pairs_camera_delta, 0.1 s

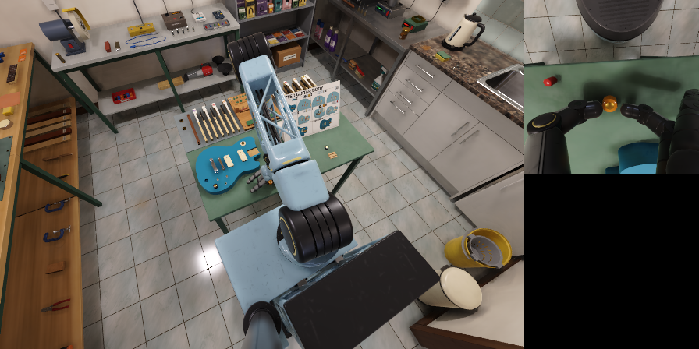R 47 43 1234, -3 50 87, -95 26 -19, 27, tips 0 -26 158, 30 121 160, 0 24 160, -30 124 157. Camera 1111, 0 -49 -87

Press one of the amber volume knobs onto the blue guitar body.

position x=+0 y=+1 z=+0 grip=-1 thumb thumb_x=+0 thumb_y=+0 thumb_z=+0 index index_x=+0 index_y=+4 index_z=-4 middle middle_x=+0 middle_y=-1 middle_z=+0 ring ring_x=+0 ring_y=+0 ring_z=+0
